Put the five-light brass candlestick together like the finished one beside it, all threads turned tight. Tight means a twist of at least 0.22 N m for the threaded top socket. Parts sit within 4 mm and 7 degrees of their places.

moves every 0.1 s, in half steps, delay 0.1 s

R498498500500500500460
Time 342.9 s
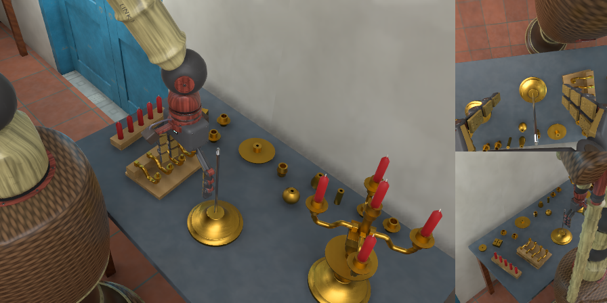C544 R485677413501600500437500578132e425523408

R493502516502496500460
R486508540503492497460
R480516566503486495500
R475522588505480495460
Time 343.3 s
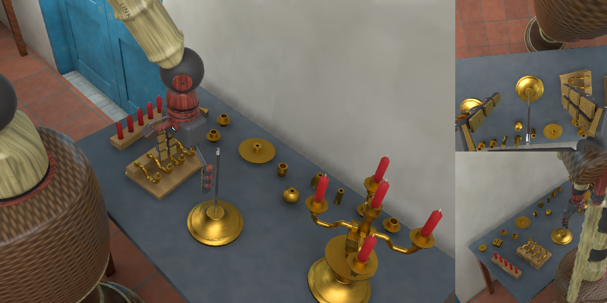C544 R483680421502600501433501574125e425524411

R473524598507478494460
R473526600507478496460
R476526602509478496468
R480526603509478496500
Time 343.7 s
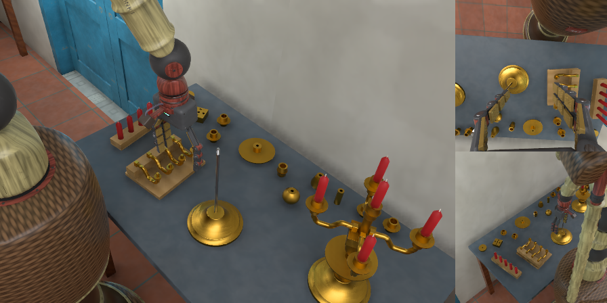C544 R478686443505600505421501562089e427526420

R486524604509478496500
R491524605509478496500
R495524606509478496500
R499522605511480495500
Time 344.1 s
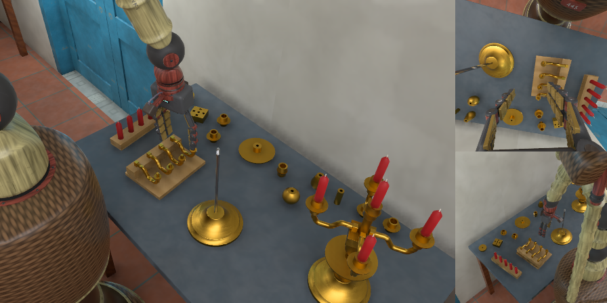C544 R476692467507599511412501548076e430531431

R505520605512482497500
R509520605510482498500
R514520606510482498500
R516520607510482498500
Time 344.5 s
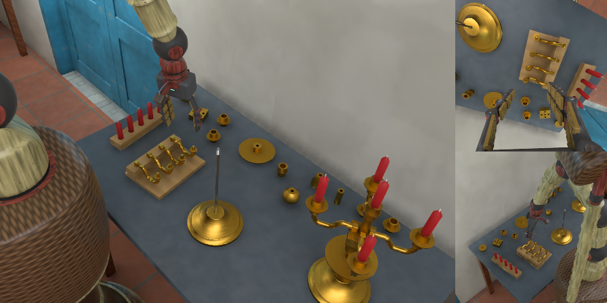C544 R478698490507598517407501536076e434539443

R516520605512482497500
R513520604512482497500
R509522605512482497500
R505524605512480497500
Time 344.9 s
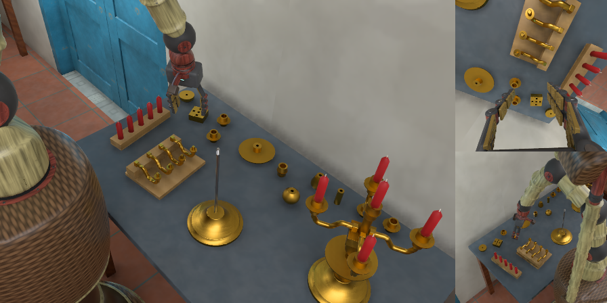C544 R481703513506597524403500523076e437548454

R501526604512480497500
R497526605514480499500
R492530602514480499500
R488530601514478499500
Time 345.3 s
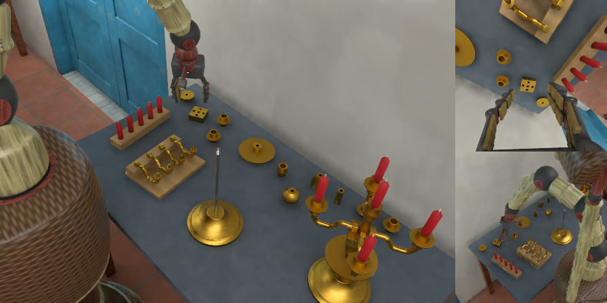C544 R480710536503595532400500509076e439560465

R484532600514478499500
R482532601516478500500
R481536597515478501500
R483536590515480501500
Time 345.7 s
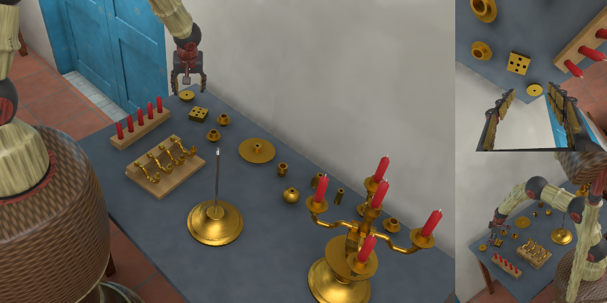C544 R476717556497592539400500494076e439571472

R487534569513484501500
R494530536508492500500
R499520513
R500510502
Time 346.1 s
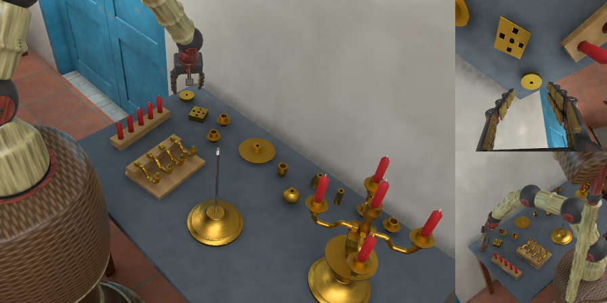C544 R474726569493590544401500485076e440585479

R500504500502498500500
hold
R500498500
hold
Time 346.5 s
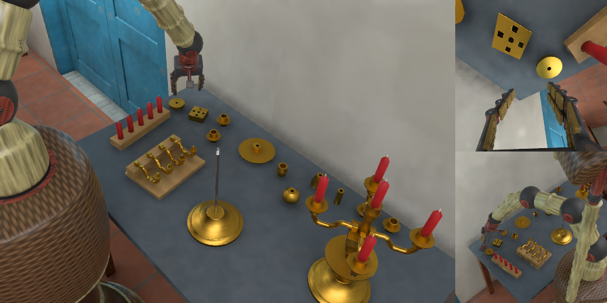C544 R474727569493589544401500484076e440587479

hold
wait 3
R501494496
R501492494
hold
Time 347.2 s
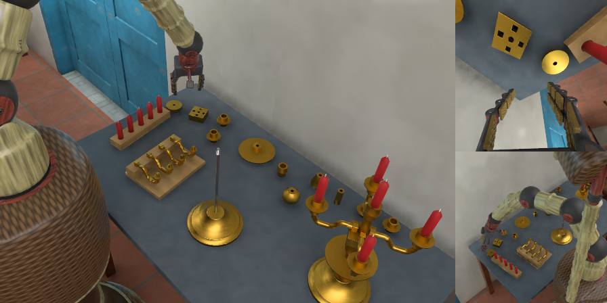C544 R474727569493589544401500484076e440587479

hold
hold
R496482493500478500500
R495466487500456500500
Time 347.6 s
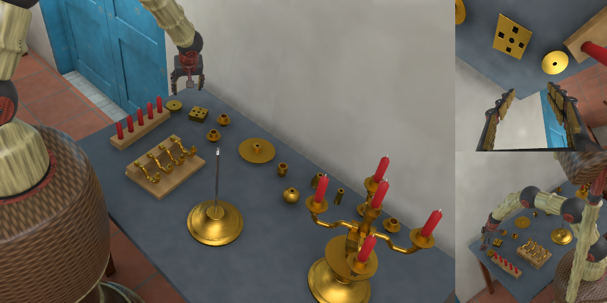C544 R474726569492589544402500482076e441586478

R498458484500444502500
R499464480498438502500
R503474477498436500500
R504482474500434500500
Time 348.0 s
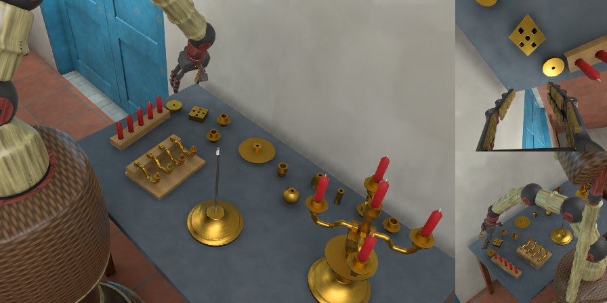C544 R473720566476589538415500448076e444585477

R505496468500434500500
R505506466500436500500
R495514468500436502500
R482516473500436502500
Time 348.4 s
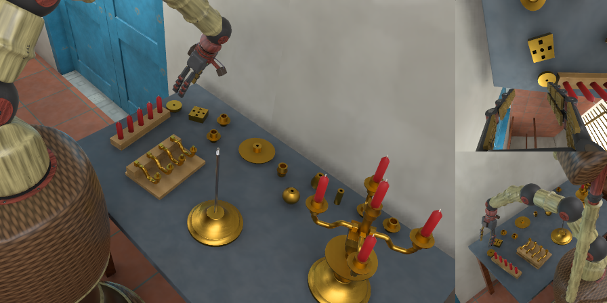C544 R475720559461590520455500411076e451594480

R468520475500438502500
R460520478500440502500
R465516483500450502500
R473510488500464500500
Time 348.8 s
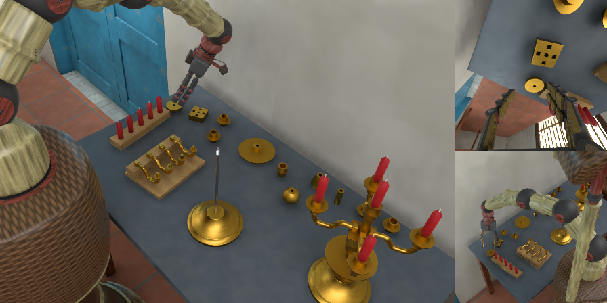C544 R468725555455589499500499400076e449601486

R484506491502478500500
R490500494502488502500
R495498495
R497498497500498500500
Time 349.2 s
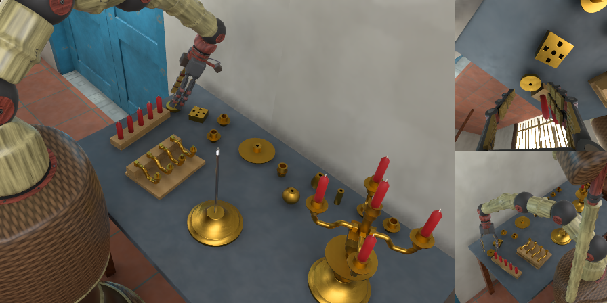C544 R465726554455589493515500401076e448602487

hold
hold
R500496498
hold
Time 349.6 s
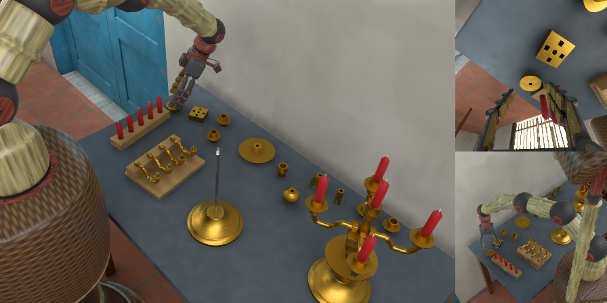C544 R464727554455589493516500401076e448603488

hold
R500512498
R500528498
R500534498
R500526498500500500460
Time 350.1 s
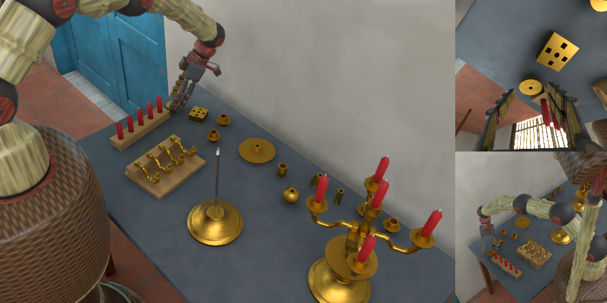C544 R465732554455589492516500401076e448607489

R499514496500500500460
R499504496500500500460
hold
R500498498502502498460
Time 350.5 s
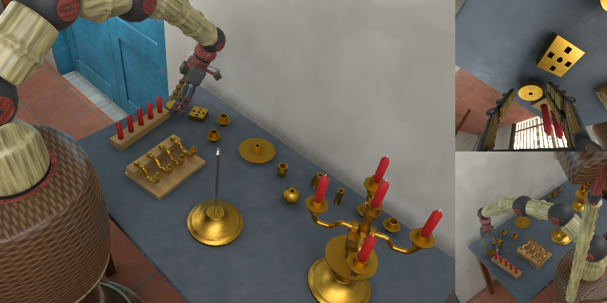C544 R465734554454589492516499401067e449610489

R500498500502502498460
R498496498502500500460
R500496498502500500490
R499496496500500500490
